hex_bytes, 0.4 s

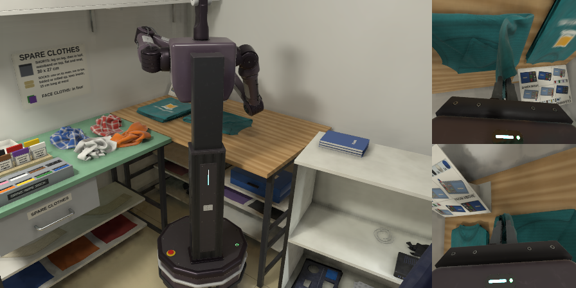R 57 644 2217, 4 83 55, 76 33 -56, 8. L -50 645 2075, 17 81 56, -78 -24 58, 6. Base. Camera 1661, 1 43 90, 100 -2 0

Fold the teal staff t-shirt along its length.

774AA192682680382AF208CA5869568067D9808EF5800800800
